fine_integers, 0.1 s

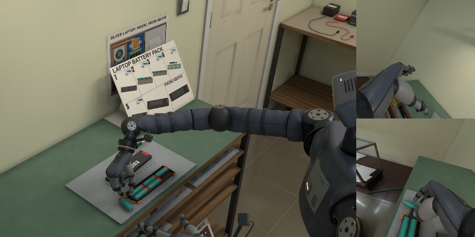R 674 -162 64, -31 28 -91, 67 74 0, 9, tips 15 30 124, 15 64 125, 6 44 74, -10 40 66, -21 39 60. L 550 205 315, 59 -79 -17, -80 -55 -23, 96, tips 15 12 123, 21 -106 124, 4 -106 125, -13 -107 122, -28 -104 102. Camera 554 959 1113, -2 -83 -55, -100 -1 7
67390,-16156,6376,-9759,-25439,-2193,886,1488,2979,12442,1531,6367,12516,612,4363,7420,-996,4013,6602,-2107,3890,5958,54976,20455,31465,17691,-11555,16771,9600,1503,1195,12310,2112,-10564,12424,397,-10618,12530,-1257,-10691,12154,-2815,-10436,10223

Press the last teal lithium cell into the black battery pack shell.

67918,-15547,5904,-10746,-24448,-2798,944,1484,2974,12443,1512,6416,12519,597,4373,7348,-1006,4009,6544,-2077,3883,5966,54970,20460,31459,17691,-11554,16773,9600,1502,1195,12310,2112,-10563,12425,397,-10616,12531,-1257,-10692,12153,-2815,-10435,10223
